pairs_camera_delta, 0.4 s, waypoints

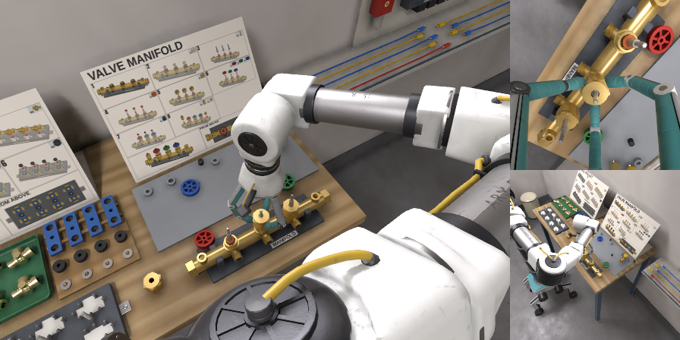R 14 104 762, 1 57 82, -60 -65 46, 30, tips 0 -22 198, 19 11 199, -18 11 199. Base. Camera 769, -3 -59 -81

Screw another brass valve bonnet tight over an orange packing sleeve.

position x=+0 y=+12 z=+16 rotation rx=-0.3 ry=+0.4 rz=-0.3 grip=-14 thumb thumb_x=+0 thumb_y=+19 thumb_z=-7 index index_x=-27 index_y=-15 index_z=-11 middle middle_x=+26 middle_y=-14 middle_z=-11 | base forward=+0 left=+0 turn_left=+0.0
